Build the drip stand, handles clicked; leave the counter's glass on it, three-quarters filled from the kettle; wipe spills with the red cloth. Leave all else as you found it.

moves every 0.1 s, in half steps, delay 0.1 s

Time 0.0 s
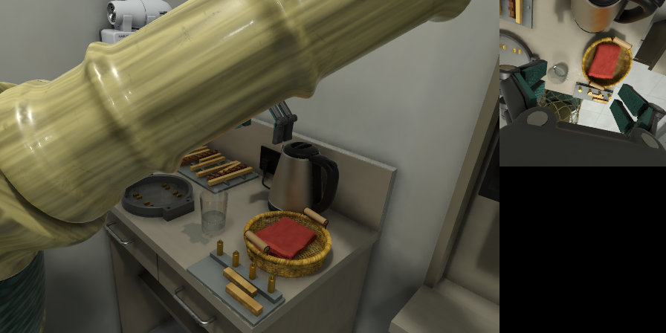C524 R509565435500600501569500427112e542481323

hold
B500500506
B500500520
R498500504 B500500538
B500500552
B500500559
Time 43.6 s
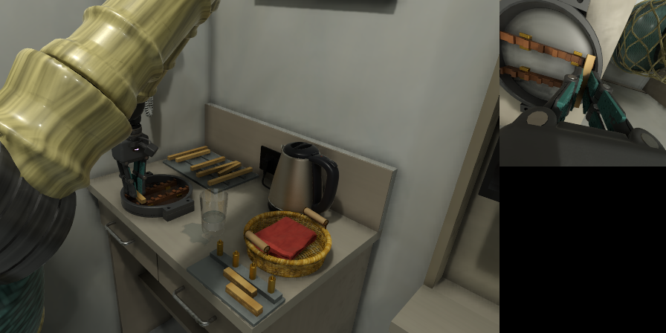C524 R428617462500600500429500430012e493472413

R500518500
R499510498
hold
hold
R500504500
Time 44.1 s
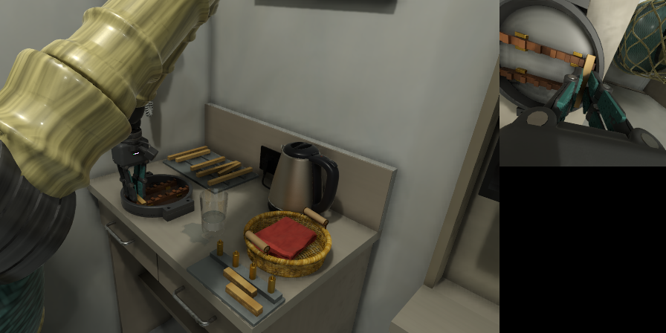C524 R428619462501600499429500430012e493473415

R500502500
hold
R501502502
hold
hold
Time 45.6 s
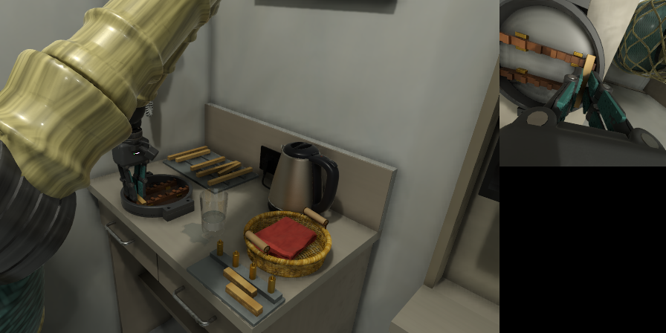C524 R428619462500600500429500430012e493473414

hold
hold
R497504499
R497506499
hold
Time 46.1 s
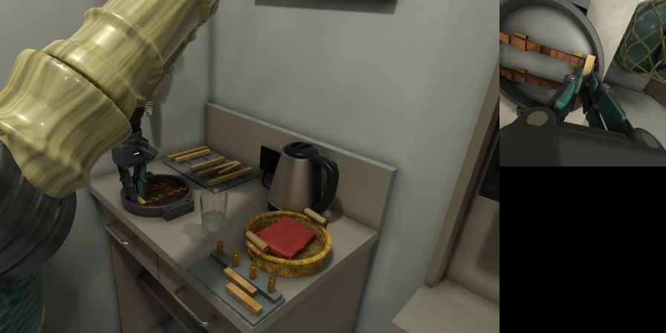C524 R428619462501600500429500430012e493473415

R499506498
hold
hold
R499504498
R499502498
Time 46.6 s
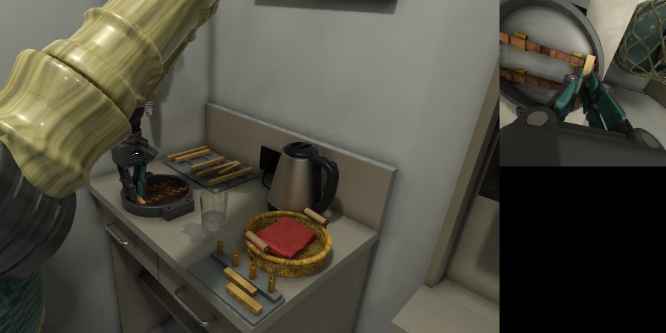C524 R428619462501600500429500430012e493473415

R501502502
R502502503
R502502503
hold
R501504502e492496503
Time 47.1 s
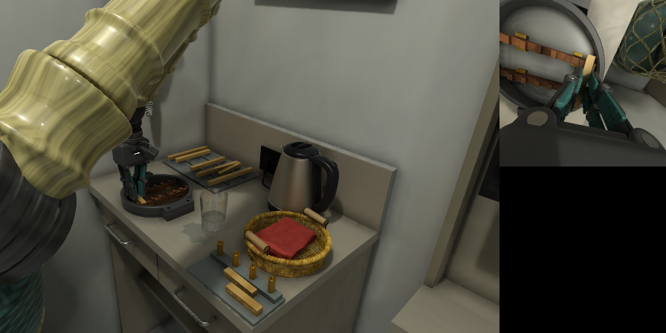C524 R428619462500600500429500430012e493473414

R501506502e492498503
hold
hold
hold
R500498500
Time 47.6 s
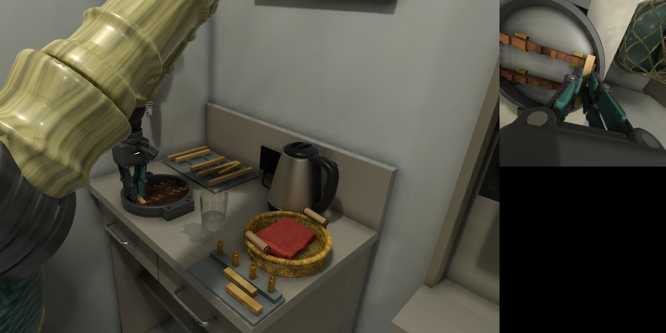C524 R428619462501600499429500430012e492473415

R500490500
R499482498
R499480498
R499488498
hold
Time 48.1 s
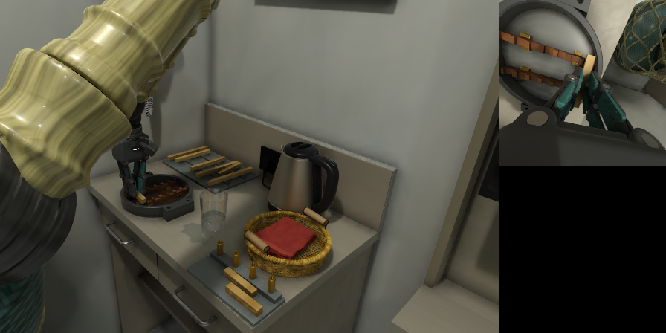C524 R428616462500600500429500430012e494471412

hold
R498504501496498498500
R496510501493498493500
R496516501
R498516501497498495500
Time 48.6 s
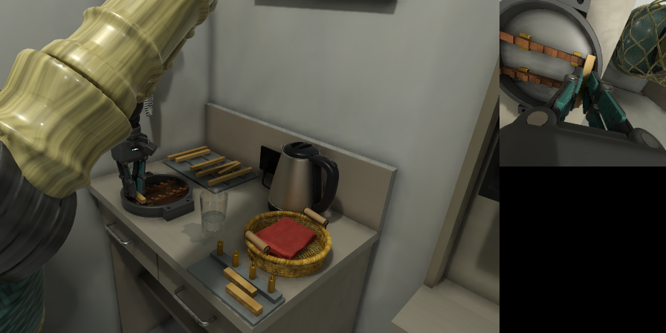C524 R428618462503600497430500429012e491472415

R500512500499502498500
R500508500500508500500
R499506498
hold
R500500500500502500500
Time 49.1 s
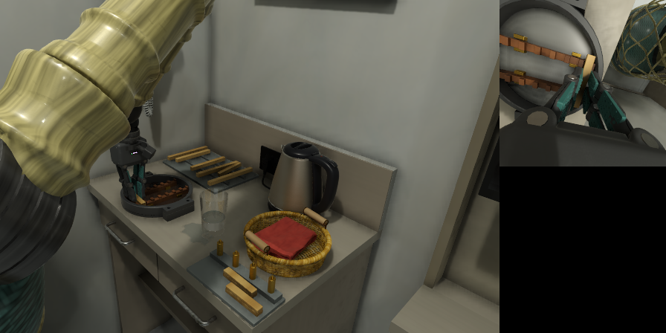C524 R428620462505600496428500431012e490473417

hold
R500500500500500500510
R500500500500500500504
R500498500
R499490498
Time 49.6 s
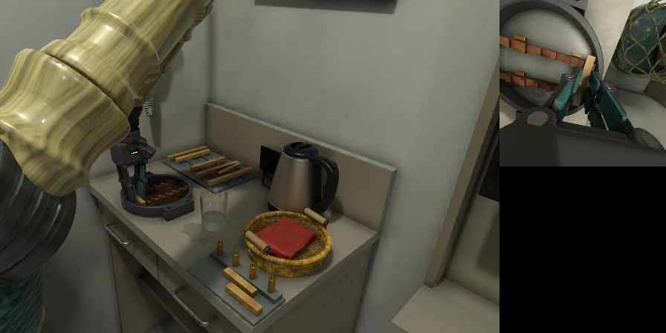C524 R428619462504600495427500432016e490473416

R501478502500496500500
R511468512500490500500
R524466525500480500500
R544478547499464503500e553522486
R565492567499448503500e566546491
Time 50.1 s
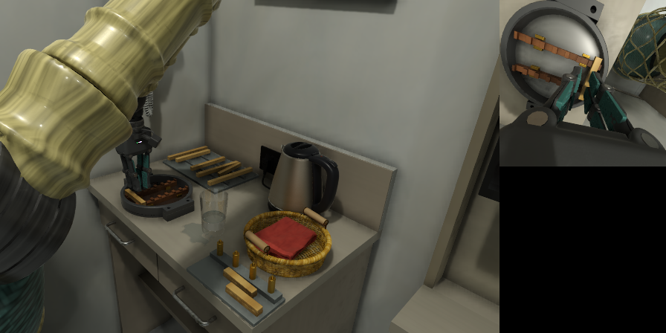C524 R433612468504600496439500421016e498474412

R577500581499438503500e573560494
R581502583499432503500e569566494
R582500585502430503500e560564496
R580502586502432503500
R581500587501432502500
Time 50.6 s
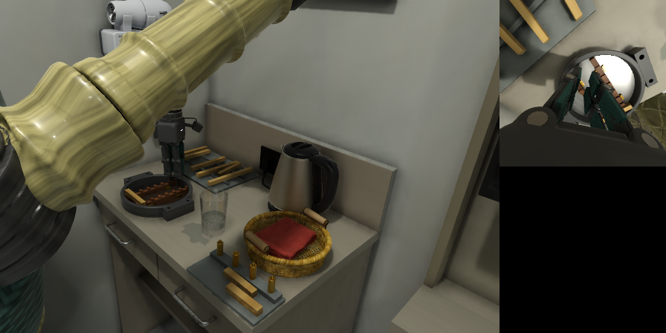C524 R455612491502600499497499400016e516492411

R581502587501430502500
R579500584502432503500
R578500582502434503500
R565500570501444502500
R547502555501458502500e500532514
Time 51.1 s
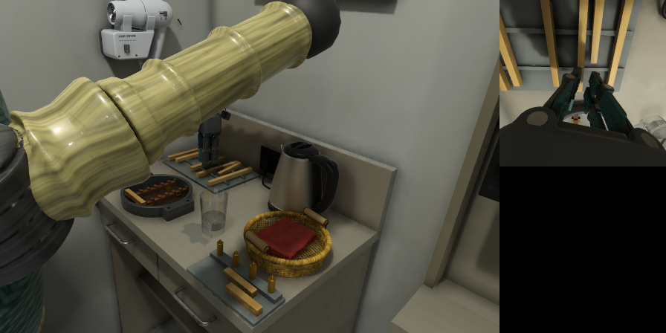C524 R477612513500600499555499417016e524509413

R528506534502474499500e496520512
R511508517502486499500e499512506
R502506506
hold
hold
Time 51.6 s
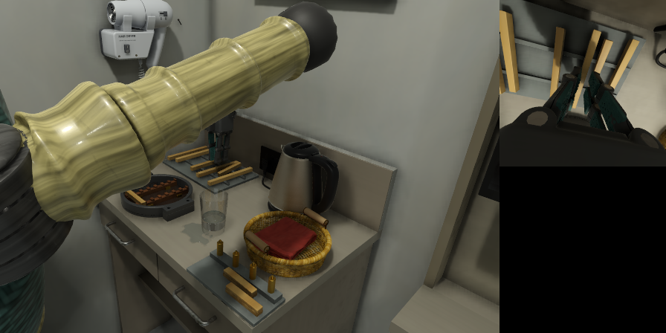C524 R481614518500600499566500425016e523513415

hold
R498504501495500493500
R498508501488500489500
R495514503480500482500
R495516503475500478500
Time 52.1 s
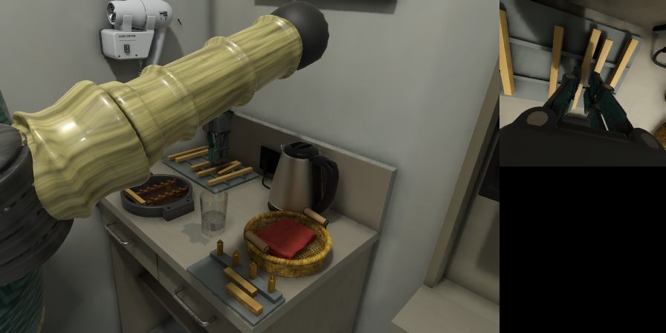C524 R480616518508599491565488425016e517513420

R494516502476500480500
R495516503482500484500
R498518501
R499518498498498497500
R502510499
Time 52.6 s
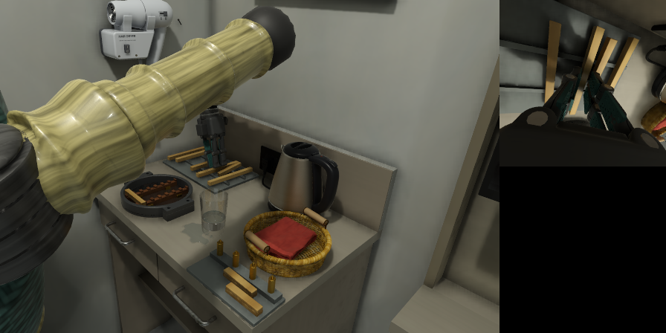C524 R480621518519596478563471428016e507516429

R498504501
R497500502
R495500503
R495500506
R495502506
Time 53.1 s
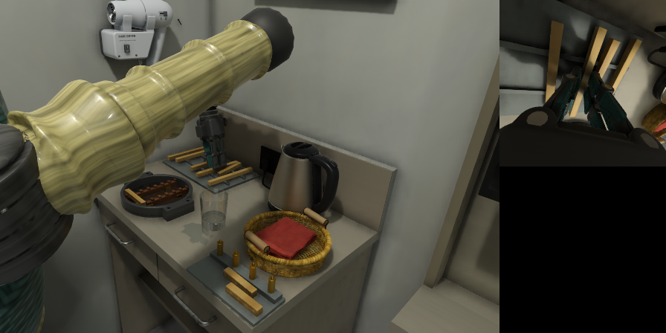C524 R479621519519596479563471428016e507516430

R495502503
hold
R500492500
R501482497501500502500
R502480496508502509500
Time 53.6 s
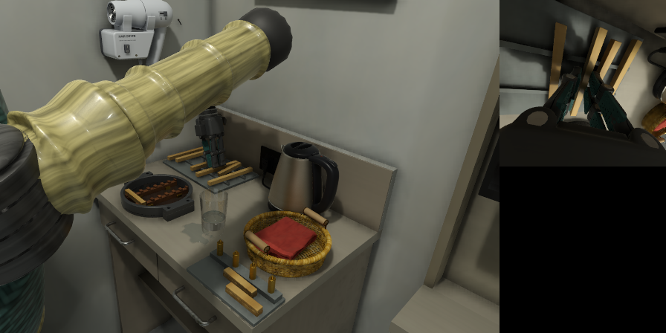C524 R479619520519596479564471428016e507516429

R502484496517502515500
R507486495522500519500
R505488497524500520500
R503492498520500518500
R502496499515500514500
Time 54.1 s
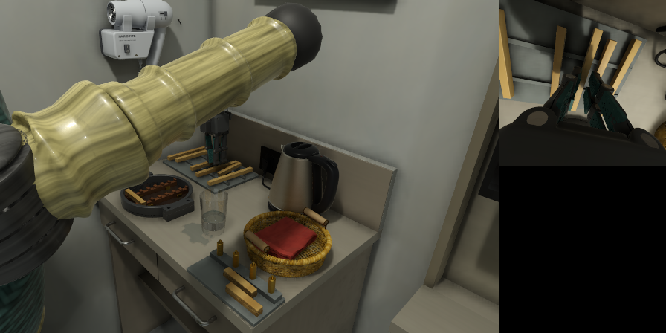C524 R480616519503600497566495425016e520514418

R499498498
hold
hold
R500500500
hold
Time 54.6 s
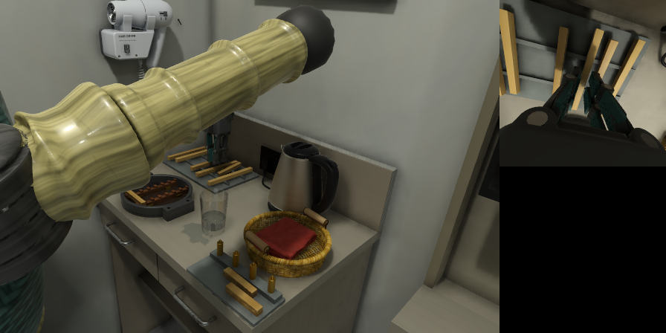C524 R480615518500600500566500425016e523514416

hold
R500500500
hold
hold
R500510500
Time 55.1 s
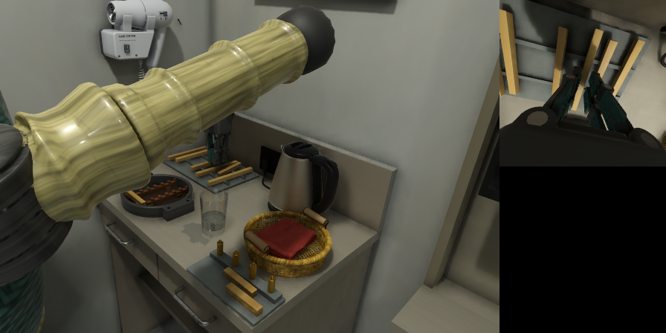C524 R480616518500600500566500425016e523514416

R502520499
R500526500e498508504
R500524500e496506505
hold
R500504500500500500484
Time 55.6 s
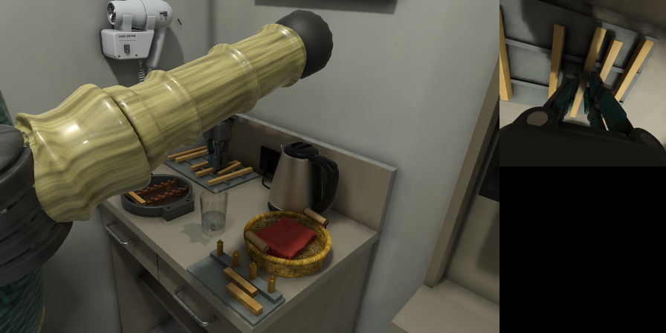C524 R480621518500600500566500425016e523516417

hold
hold
hold
R500498500
R500488500
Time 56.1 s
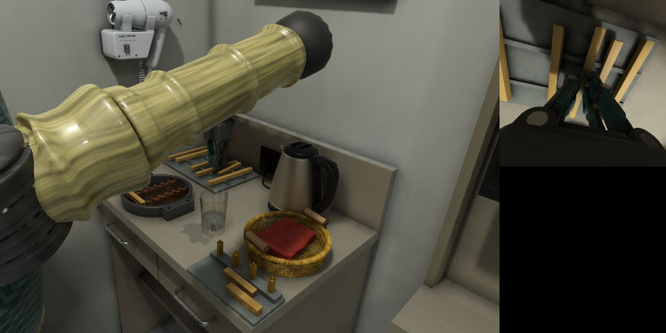C524 R480621518500600500566500425012e523517417

R497476499
R496462498
R495456493500504500500
R485468481500516500500
R470486467500530500500
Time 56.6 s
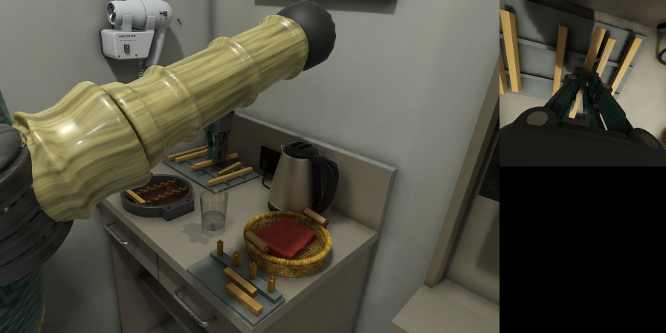C524 R478612516500600500562500421012e523511414

R455496451500546500500
R443498437500558500500
R438500431500562500500e485448489
R434500429498566501500e479442490
R433498427498566501500
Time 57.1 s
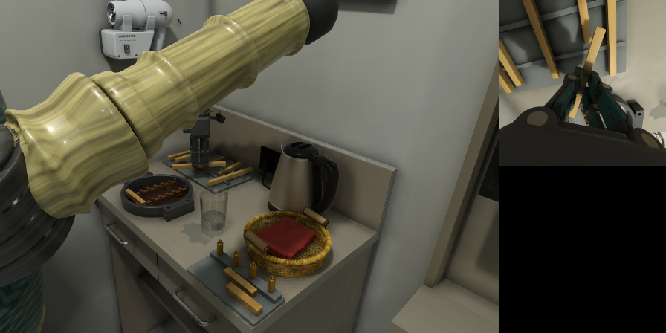C524 R463612500500600501513501401012e520498411

R433498427498566501500
R433500427500566500500
R434500429499566498500
R435498430498564501500
R439500432498562501500e447444500
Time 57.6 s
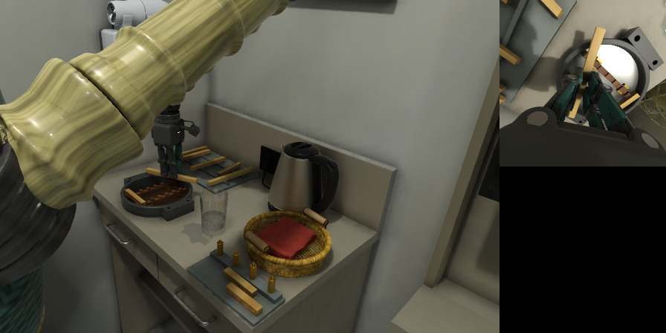C524 R445612480501600500453501412012e510482410

R449500443498552501500
R462500458500538500500
R477506477500522500500
R492512491498510501500
R496510498498504501500
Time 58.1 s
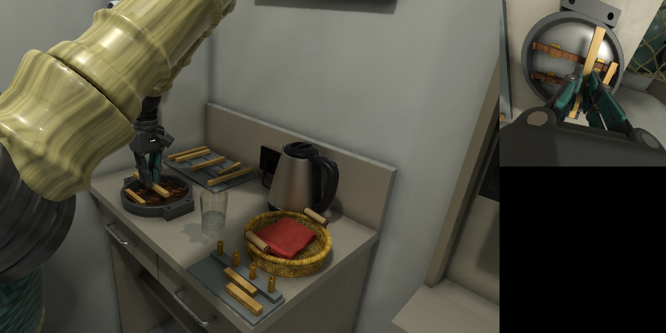C524 R436614470500600500428500431012e500474410

hold
hold
hold
R502508499
R502514499
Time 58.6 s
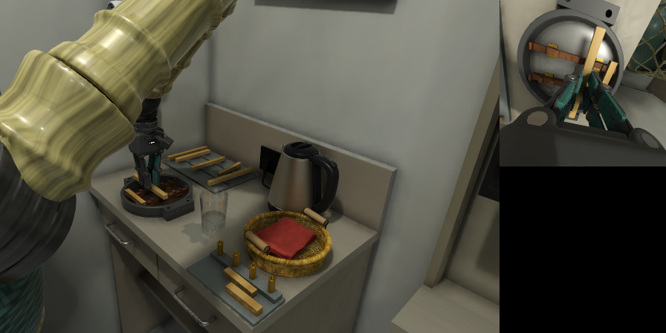C524 R436615469500600500427500431012e500475411

R500518500
R498520501
R497518499
R499514498
hold
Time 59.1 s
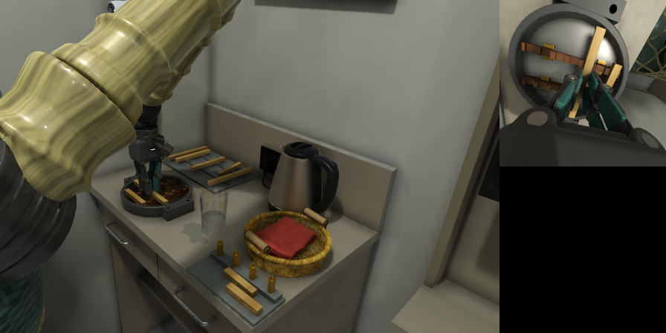C524 R436620469500600500427500431012e499477414

R500502500
hold
hold
R500500500
hold
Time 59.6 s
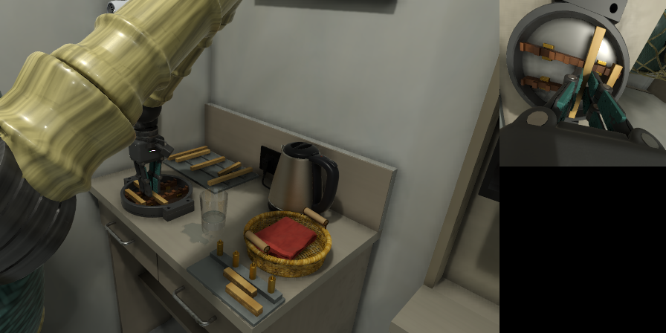C524 R436620469500600500428500431012e499477414

hold
hold
R500500500500500500510
R500500500500500500504
R500496500
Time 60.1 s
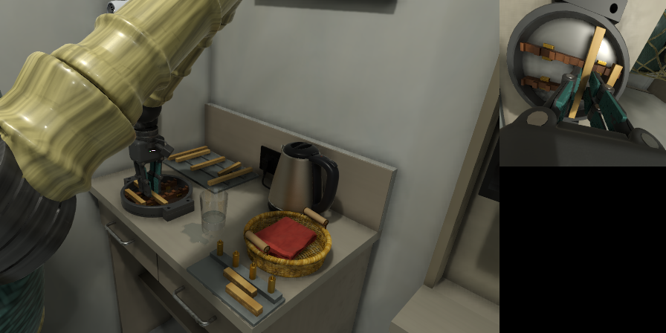C524 R436620469500600500427500431020e499477414

R500486500
R505476504499496498500
R515468514499488498500
R529468529501474497500
R553482546501456497500
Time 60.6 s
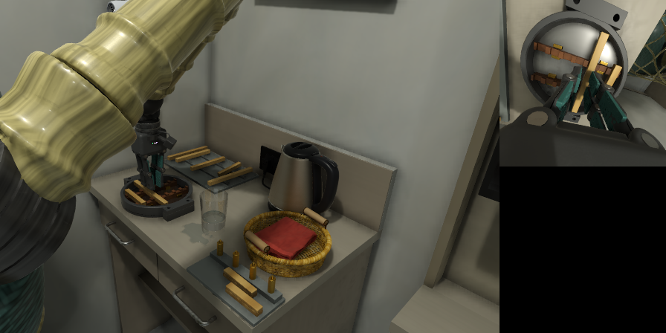C524 R440613473502600500435501424016e503476410

R569496559499442496500
R579502570500436493500e543546500
R581500573500432493500e536544500
R578498572500430493500e536544500
R582500575500430493500e534546501
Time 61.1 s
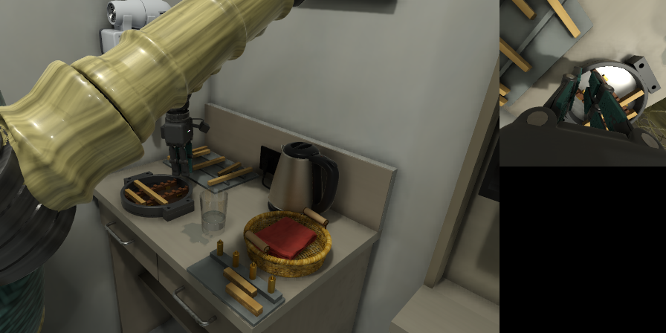C524 R461612491507600502490502400016e516489409

R582502575501430494500e530544501
R581502573503430493500e527546501
R578498572502432492500e523544501
R574498566502436492500e518542505
R562500555501448494500e515534504
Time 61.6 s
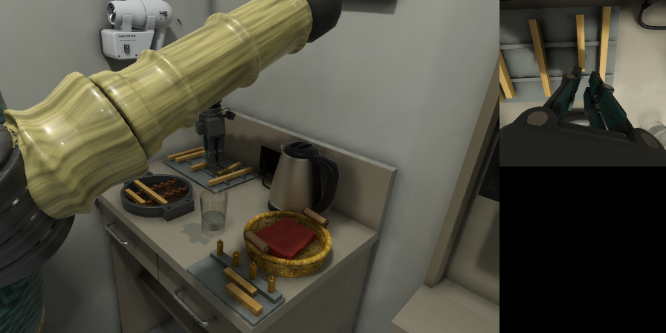C524 R483613511510599507552501415016e523502410

R544502543502460496500e509526506
R522508526503476498500
R508510512502490499500
R502504503
R500500500
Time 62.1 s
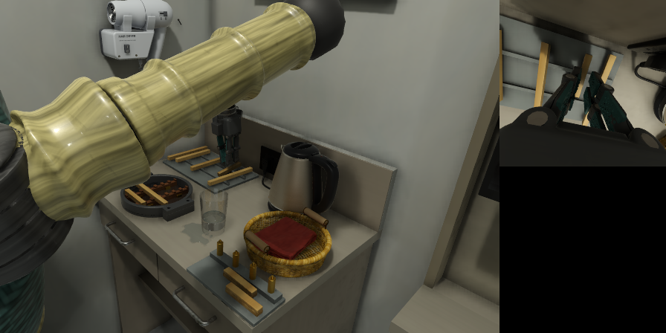C524 R490614517510599509568500427016e525507411

hold
hold
R498506501
R497514499
R499524498
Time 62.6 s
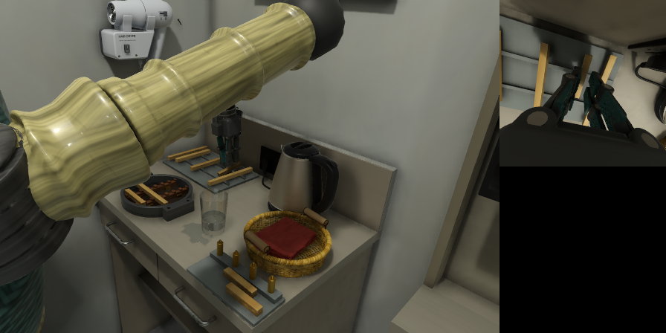C524 R490616517510599509568500427016e525508411

R500528500500498500500
R501524502
R499518503
hold
R500502500500500500484
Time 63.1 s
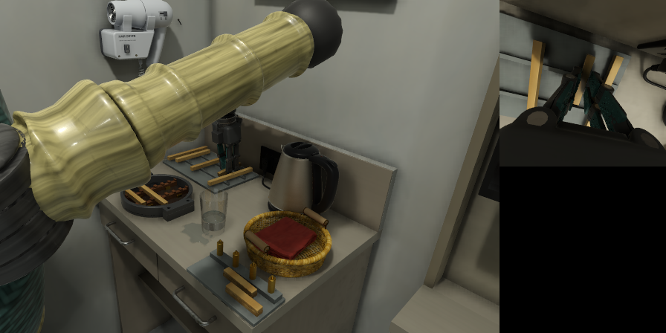C524 R490621517510599509568500427016e525511413

hold
hold
hold
R498498501
R497488499
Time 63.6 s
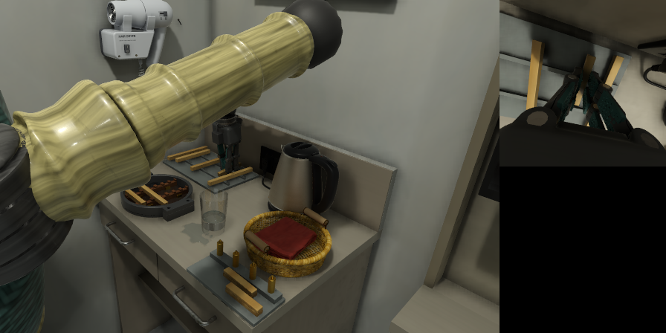C524 R490621517509599509568500427012e525511413

R496476498
R498462497500502500500
R498456497500506500500
R488468489498518501500
R474488479499532503500
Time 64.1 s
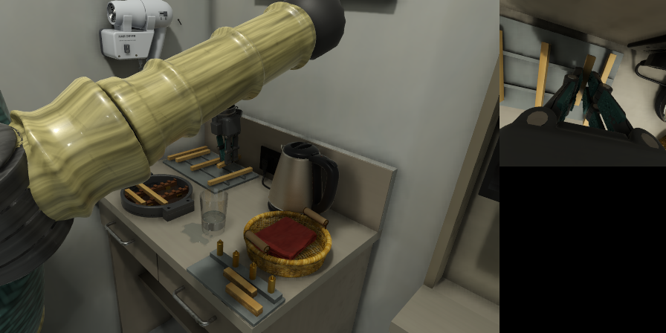C524 R488612516510599509563501423012e525506410

R461498468501546504500
R452498458499558506500
R447498454499564506500e478462500
R444500453499566506500
R446500452499566506500
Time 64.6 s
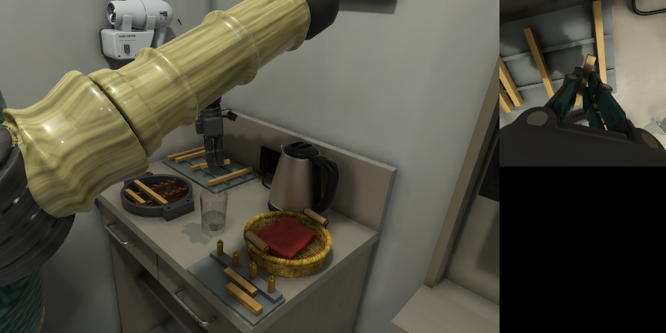C524 R475612505508600504514503401012e520497410

R447500454500566507500
R446500452500566507500
R445498455500566507500
R445498455500564507500e473462499
R448500456499562506500
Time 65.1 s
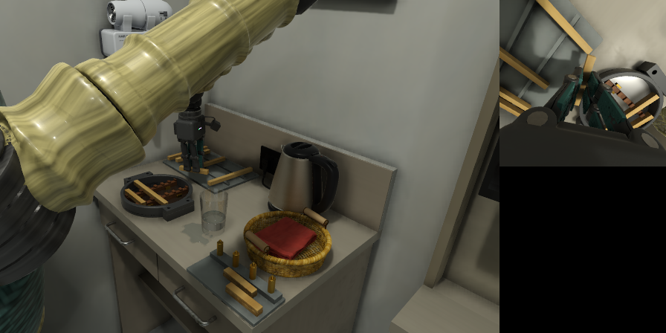C524 R460612492503600501454502411012e514487410

R458500463499552506500
R466500472499542506500
R482508484499524503500
R493514493500510500500
R496508498
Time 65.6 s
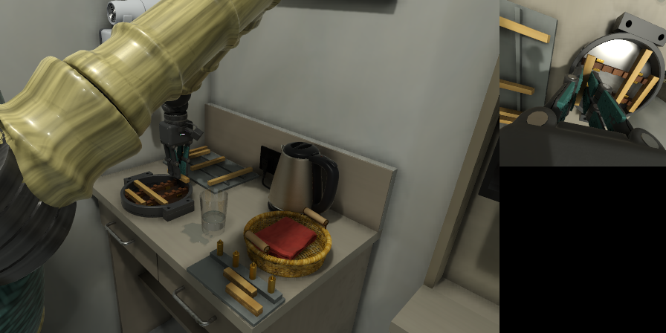C524 R453614485501600500428500431012e509482410

hold
R500498500
hold
R500502500
R500506500
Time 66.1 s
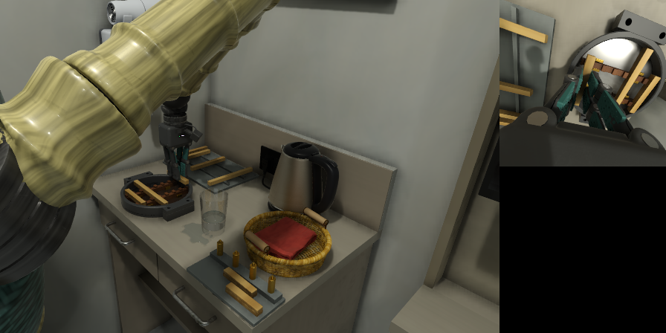C524 R453614485501600500428500431012e509483410

R500512500
R500518500
R500522500
R500518500
R500514500
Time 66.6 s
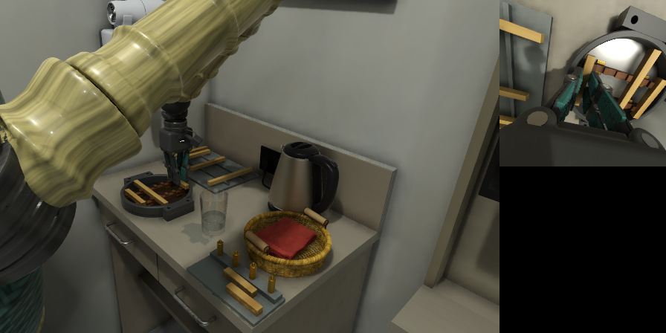C524 R453619485501600500428500431012e509485412

hold
hold
hold
R500502500499500498510
R500502500499500498504
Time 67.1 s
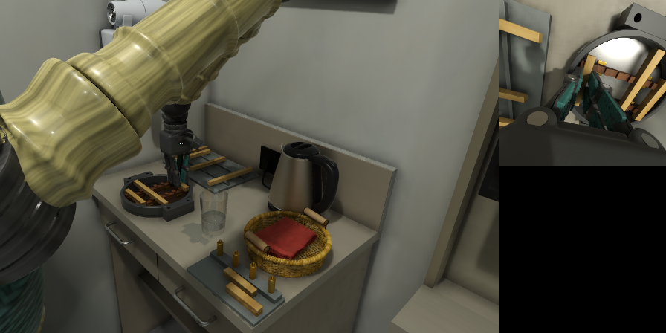C524 R453620485500600500428500431015e509485413

R500496500
R504484502
R505470507500494500500
R506462515500484500500
R511470531500468500500e513508494
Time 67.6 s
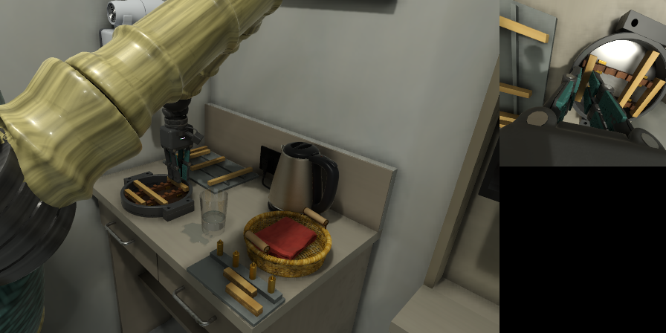C524 R454614487501600500432501427016e510484411

R519486550500448500500e519532506
R525498565500436500500e523552516
R530502569498432501500e521558520
R527500569498430501500e516558520
R527500569501430502500e512554521
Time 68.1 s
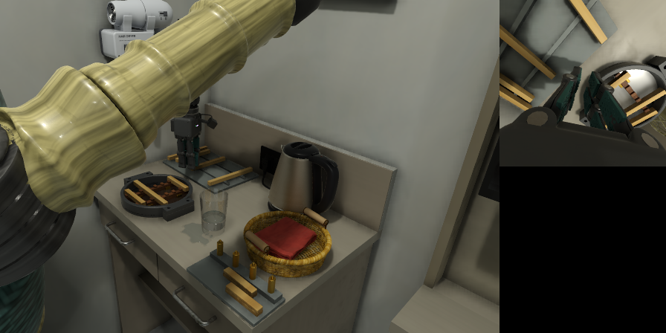C524 R461612504500600499484499401016e515497415

R526500570503428501500
R524500571503430501500
R510502575503436501500
R493502585503442501500
R471500592503450501500
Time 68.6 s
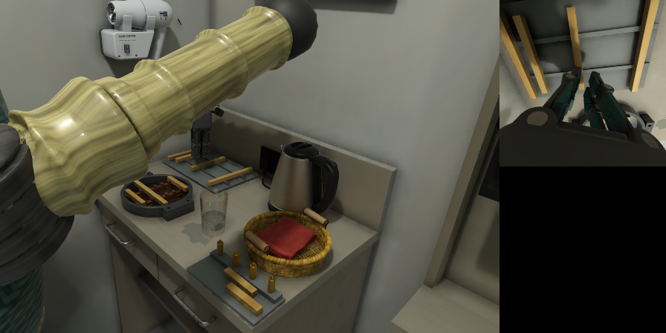C524 R465612525499600500545501411016e513512423

R451500599503460501500
R443500594504468499500
R446500580504474499500
R461502556504482499500
R479508529503492501500
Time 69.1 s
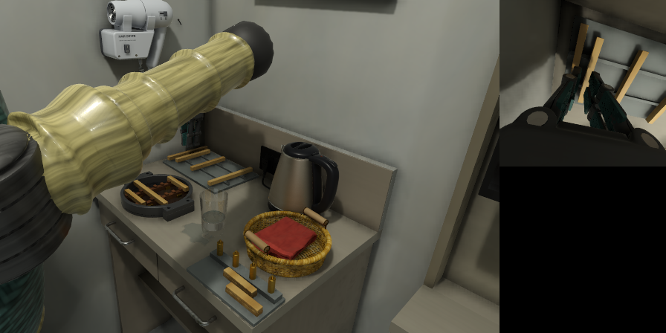C524 R453613547498600501568502427016e496524438

R491508511503498501500
R496504505
hold
hold
hold
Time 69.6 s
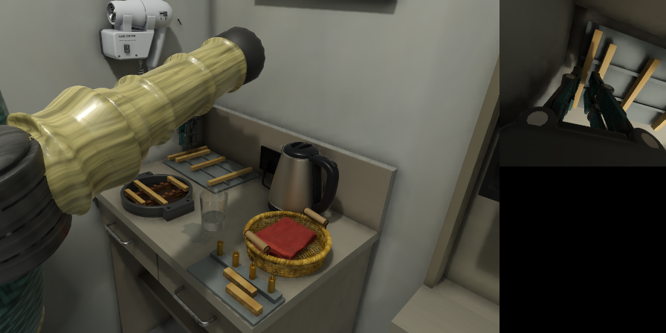C524 R451614549498600502569503428016e494526439

R502506499
R502514499
R500524500
R500528500e495508503
R498526501
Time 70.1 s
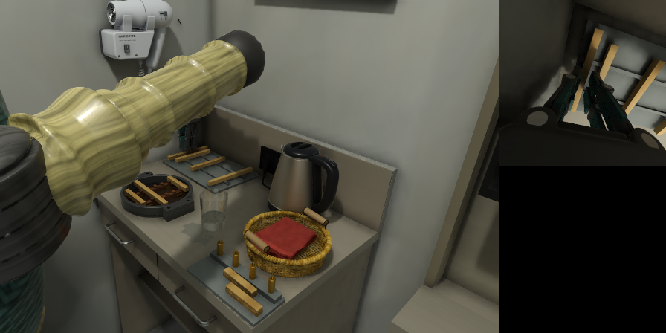C524 R452619548498600502569503428016e494528440

R498516501
R499510498
R499502498500500500484
hold
hold
